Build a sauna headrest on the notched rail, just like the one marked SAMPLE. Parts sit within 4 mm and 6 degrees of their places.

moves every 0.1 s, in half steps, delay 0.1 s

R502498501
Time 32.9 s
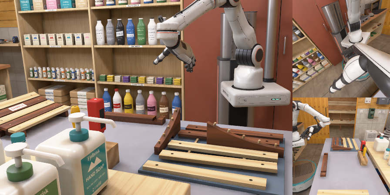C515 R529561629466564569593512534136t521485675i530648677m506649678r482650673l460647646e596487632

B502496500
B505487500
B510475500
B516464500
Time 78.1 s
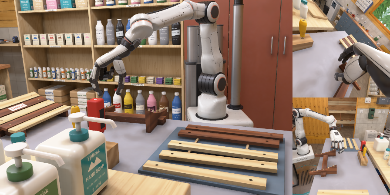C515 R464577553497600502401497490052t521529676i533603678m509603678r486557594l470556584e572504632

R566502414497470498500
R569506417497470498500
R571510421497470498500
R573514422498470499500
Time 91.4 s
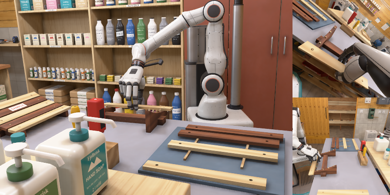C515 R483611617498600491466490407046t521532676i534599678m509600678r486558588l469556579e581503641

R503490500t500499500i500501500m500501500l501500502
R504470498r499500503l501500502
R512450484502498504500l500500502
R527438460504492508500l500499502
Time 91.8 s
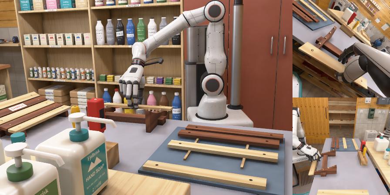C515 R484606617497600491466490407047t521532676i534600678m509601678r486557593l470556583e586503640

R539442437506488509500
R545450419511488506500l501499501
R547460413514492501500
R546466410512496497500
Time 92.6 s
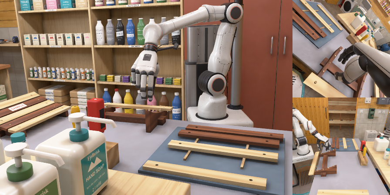C515 R503589583495599509474507404048t521532676i534601678m509601678r486557594l470555585e603507652

R561496413503504500500
R564502416500506500500
R569504417499506502500
R571508421497506500500
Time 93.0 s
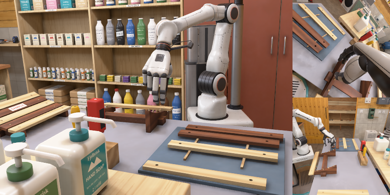C515 R517589565495599514470512405048t521532676i534601678m509601678r486557594l470555585e599507659

R573514422494506501500
R573518425493508500500
R574520430491508498500
R577522430490508497500
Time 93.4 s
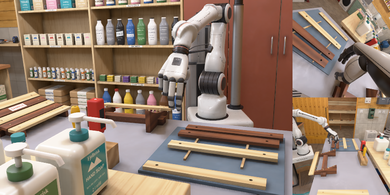C515 R534592546494599512464509407048t521532676i534601678m509601678r486557594l470555585e591506661

R575524431488508496500
R574528433488508496500
R576530437486506495500
R579532436488504493500
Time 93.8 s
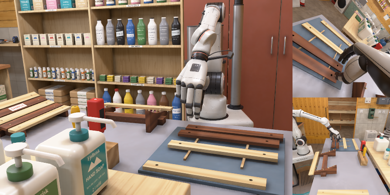C515 R549597532496600505458503409048t521532676i534601678m509601678r486557594l470555585e585505657

R575532439492500494500
R571532441495496494500
R558528451498494493500
R542520466501494496500
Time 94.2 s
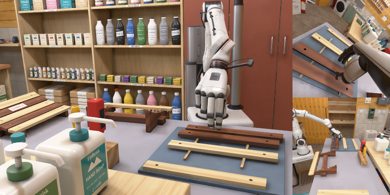C515 R566604518499600501460500408048t521532676i534601678m509601678r486557594l470555585e581503646

R524514481
R508506493
hold
hold
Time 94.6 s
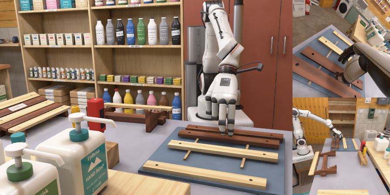C515 R570605515500600501461501408048t521532676i534601678m509601678r486557594l470555585e581503643

hold
hold
R498500503
hold
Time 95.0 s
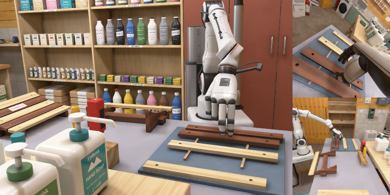C515 R570605515501600501461501408048t521532676i534601678m509601678r486557594l470555585e581503643

hold
hold
R492512504
R488524506
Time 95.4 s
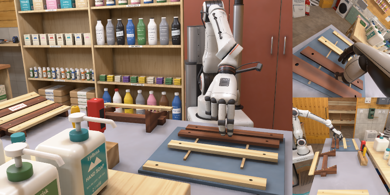C515 R569606515500600501461501408048t521532676i534601678m509601678r486557594l470555585e581503643

R492526504
R497516500
R499512502
R499512502
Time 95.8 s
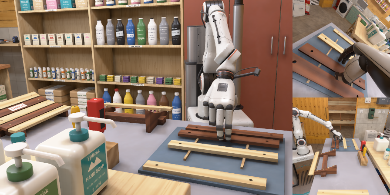C515 R568611516500600501461501408047t522532676i534601678m509601678r486557594l470555585e581503641

R498508499
R496504495
R496502492
R496502495
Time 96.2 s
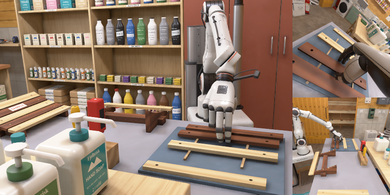C515 R568612515500600501461501408048t521531676i534601678m509601678r486557594l470555585e581503639

R498504499t500501500
R500504500
hold
hold
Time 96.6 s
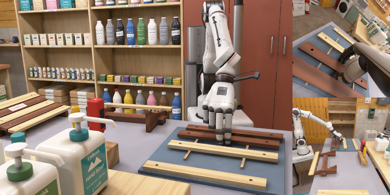C515 R567613514500600501461501408048t521532676i534601678m509601678r486557594l470555585e581503638

Rt500502500i500498500m500497500
Rt500505500i500496500m500495500
Ri500496500m500495500
Rt500499500i500496500m500495500
R499500502t500504499i500499500m500498499
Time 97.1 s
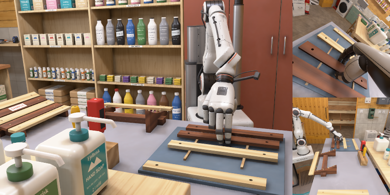C515 R567613514500600501461501408042t522534677i534597678m509596678r486557594l470555585e581503639

Rt501516497i499495499m499494498r500500497l500501497
Rt502528493i499490497m499490496r500500496l501501496
Rt502529492i498488497m499487495r500500496l501501496
Rt502528492i498486497m500485495r500500496l501501496
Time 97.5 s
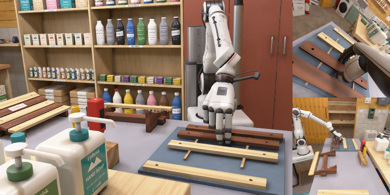C515 R567613514500600501461501408038t522537676i534596678m509596678r486557590l470556581e581503639

Rr500500496
Rr500501496l501501497
Rt502528492m499486495r500501496l500501497
hold
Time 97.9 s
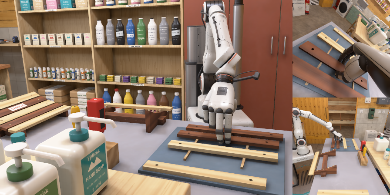C515 R567613514500600501461501408038t521536676i533596678m509596678r486558584l470558576e581503639

R499496502r500501496l500501497
R498478503
R492458504
R473440517r499502498l500501498
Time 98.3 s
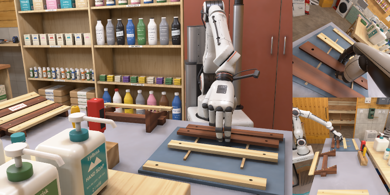C515 R566607515500600501461501408038t522536676i533596678m509596678r486559581l469559573e581503641

R449430529503500500500
R430430541
R421440546
R416450550503498500500
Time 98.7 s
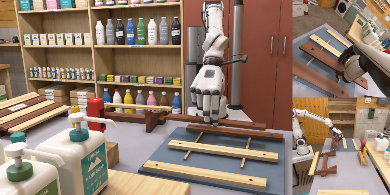C515 R553595523501600501461502408038t521536676i533596678m509596678r485560580l469560572e583504651

R412454552
R411460554504500501500
R413464558504500501500
R413470560504498501500
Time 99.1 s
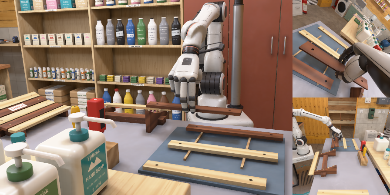C515 R535586535502600503463503407038t521536676i533596678m509596678r485560580l469560572e589505655

R414474563504498501500
R415480569
R419486572506500499500
R421492576507498500500
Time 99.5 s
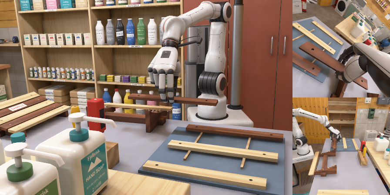C515 R517581550503600504464505407038t521536676i533596678m509596678r485560580l469560572e593505653

R425500579
R430508582504500501500
R433516585506500499500
R437522585506498499500
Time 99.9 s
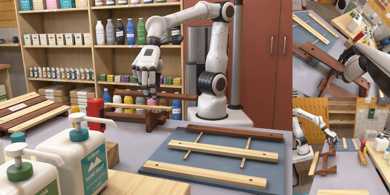C515 R501583567503600506465507406038t521536676i533596678m509596678r485560580l469560572e594504649

R440526588507498500500
R442532589
R443536587506500499500
R449542579506498499500
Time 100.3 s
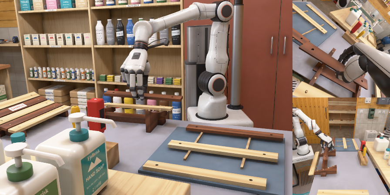C515 R487590589503600508467509406038t521536676i533596678m509596678r485560580l469560572e590504644

R453546570
R470544547
R484538525
R496520509504500501500
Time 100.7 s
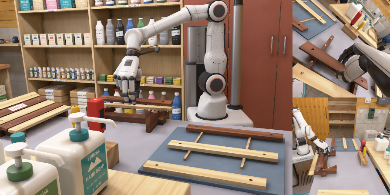C515 R481599597504600509467510406038t521536676i533596678m509596678r485560580l469560572e583503641

R500506503
hold
hold
hold
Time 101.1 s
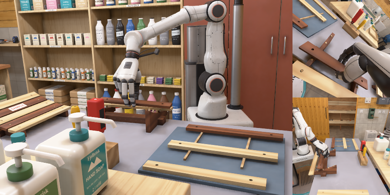C515 R481599598503599510467511406038t521536676i533596678m509596678r485560580l469560572e582503641

hold
R504498498
hold
hold
hold
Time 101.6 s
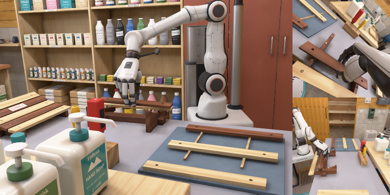C515 R482599597503599510467511406038t521536676i533596678m509596678r485560580l469560572e583503641

R496504509498500499500
R490510520
R487514528500500497500
R489516529500500497500
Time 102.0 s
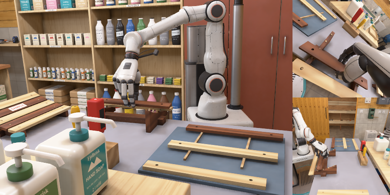C515 R480601602505599510468511406038t521536676i533596678m509596678r485560580l469560572e580503641

R492518521
R497518515
R500514510
R501508506
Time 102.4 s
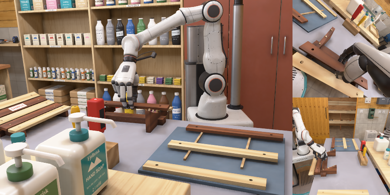C515 R479605605505599509468510406038t521536676i533596678m509596678r485560580l469560572e578503641

R503504502500500500500
R502502501
R502502501t501528492i499486496r500501499
R501504498
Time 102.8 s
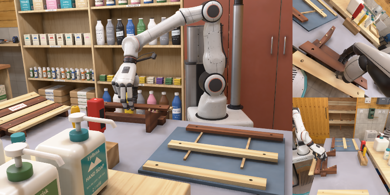C515 R479606605505599509467510406038t521537676i534596678m509596678r486560579l469560572e578503641

R501506498
R501504498
R501502498500500500500
hold
hold
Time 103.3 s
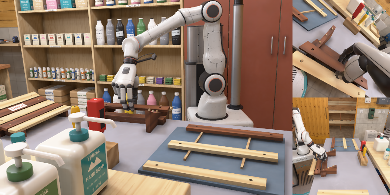C515 R479607605505599509467511406038t521536676i534596678m509596678r486561579l469560572e577503641

Rt501514497i499493498m500493498
Rt500499500i500499500m500499500
Ri500501500m500501500
Rt500499500i500502500m500502500
Rt500499500i500502500m500502500
Rt500498500i500502500m500502500
hold
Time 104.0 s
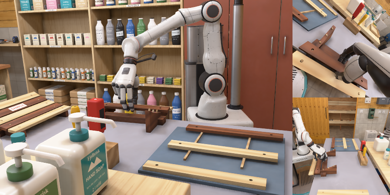C515 R479607605505599509467511406043t521534676i534599678m509598678r486561579l469560572e577503641

hold
hold
hold
R504482495t500496500i500503500m500504500r501498503l500498503
R506464485t500495500r501498505l500498505
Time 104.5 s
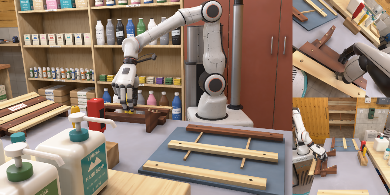C515 R479606605505599509467510406048t521532676i534600678m509600678r486560580l469559572e578503641

R512454457t500498500r501496507l501497508
R516456427497502500500i500501500r499498508l501499505
R519458410l500500504
R521462404r499501505l500500502
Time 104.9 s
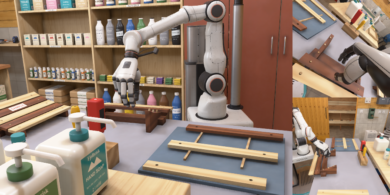C515 R482596591505600509467510406052t521529676i534603678m509603678r486557589l469557580e582503641

R524466403496502502500r500500503l501500502
R525470402r500500503l501500502
R528474401l501500502
R527476399496500502500l500499502
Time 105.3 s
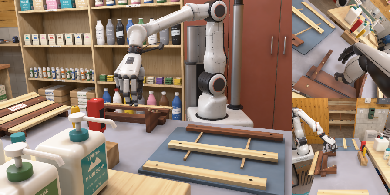C515 R487589569505600508466509407052t521529676i534603678m509603678r486557593l469557583e582503641

R531480401494502501500
R532484402494502501500l501499501
R532490402
R534492403493500502500
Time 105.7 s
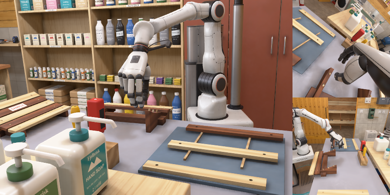C515 R495586545504600507465507407052t521529676i534603678m509603678r486557594l470555584e578503639

R536496400
R537500403496502502500
R538506401496502502500
R540508402494502501500
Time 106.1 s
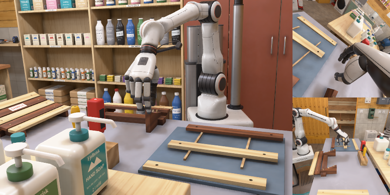C515 R501586526502600505464506407052t521529676i534603678m509603678r486557594l470555584e573504632

R542510402
R542514406494500501500
R543518408493500502500
R545522409
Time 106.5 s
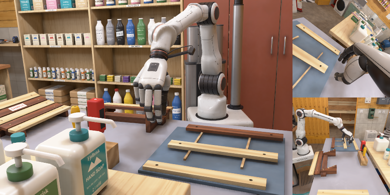C515 R511589504502600503463504407052t521529676i534603678m509603678r486557594l470555584e569506622

R545524409496502502500
R544528410
R547530413494500501500
R548534414494500501500
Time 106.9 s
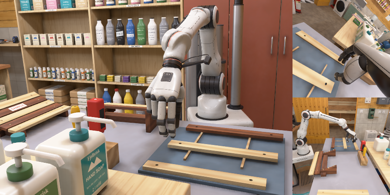C515 R520595484501600502462502407052t521529676i534603678m509603678r486557594l470555584e567510609

R547536416494502501500
R547538416
R546538420496500502500
R542536426496500502500
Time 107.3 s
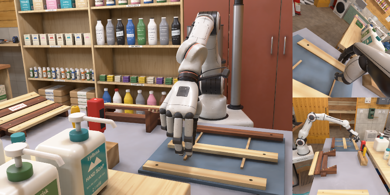C515 R531603465500600501461501408052t521529676i534603678m509603678r486557594l470555584e567517594

R531528448
R519520467
R509510484
R501502496497502500500
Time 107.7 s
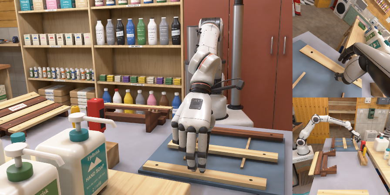C515 R536607457500600500461500408052t521529676i534603678m509603678r486557594l470555584e568522588

hold
hold
hold
hold
R499498504
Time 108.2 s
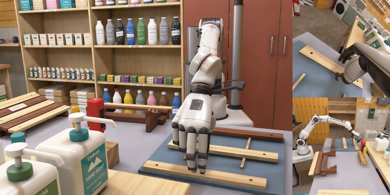C515 R536607457500600499460499408052t521529676i534603678m509603678r486557594l470555584e568522588

R498498506
R498498503
hold
hold
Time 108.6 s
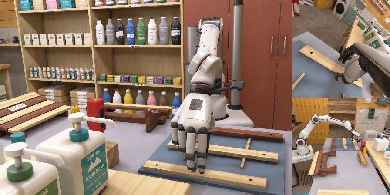C515 R535607457500600499460499408052t521529676i534603678m509603678r486557594l470555584e568522588

hold
R502512501
R503526502498498499500
R502528501
R499520502
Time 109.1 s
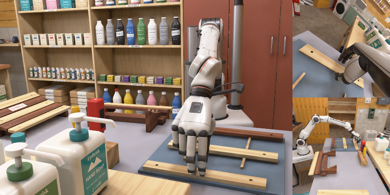C515 R536612457500600499461499408052t521529676i534603678m509603678r486557594l470555584e567522587

R500516503
R500512503
R500506500499500502500
hold
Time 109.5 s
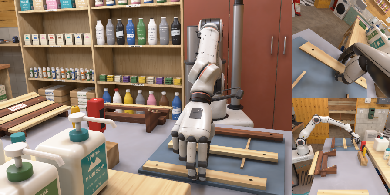C515 R536614457500600499461499408053t521529676i534603678m509603678r486557594l470555584e567523587

hold
R500506503t500505500i500495500m500494500
hold
Ri500495500m500494500
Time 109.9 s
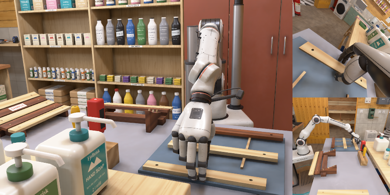C515 R536614457500600499461499408049t521530676i534600678m509600678r486557594l470555584e567523587

Rt500505500i500494500m500494500
Ri500495500m500494500
Rt501506500i500494500m500494500
Rt501502500i500494500m500499500
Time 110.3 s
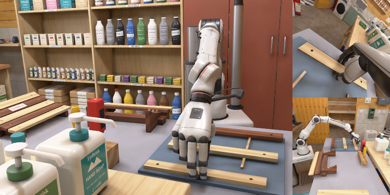C515 R536614457500600499461499408042t521530677i534594678m509593679r486557594l470555584e567523587

Rt501507499i499497499m500497498
Rt502519496i499494497m499492496r500501497l500501497
Rt503529493i498489496m499487495r500500496l501500496
Rt503532491i498487496m499487495r500500496l501501496
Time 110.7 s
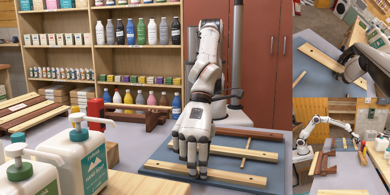C515 R536614457500600499461499408039t521531677i534592678m509591677r486557592l470556583e567523587

Rt503531492r500500496l501501496
Rr500500496
Rm500487495r500501496l500501497
Rr500501496l500501497
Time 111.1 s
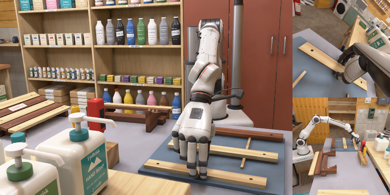C515 R536614457500600499461499408038t521532676i533592678m509591677r486557587l470557578e567523587

R496496505
R493478512t502531492r500501496l500501497
R484458535
R474446563
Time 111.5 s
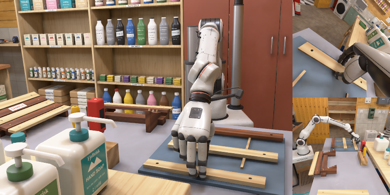C515 R535612459500600499461499408038t521532676i533592678m509591677r486558582l469559574e568520591

R464448583t502530492r499502498l500501499
R459452589500498500500
R458456591
R458458594
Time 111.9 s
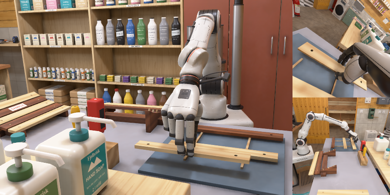C515 R525600479499600497462497408038t521532676i533592678m509591678r486560580l469560573e568511607

R458458594503498500500
R457460595
R457464595502498501500
R456464597
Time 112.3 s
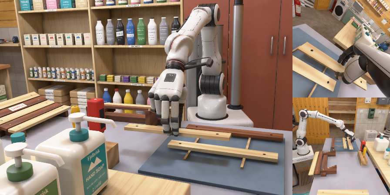C515 R516592499499600496463496407038t521532676i533592678m509591678r486560580l469560573e571505623

R455466601
R456470600503498500500
R458474598
R455476598503498500500
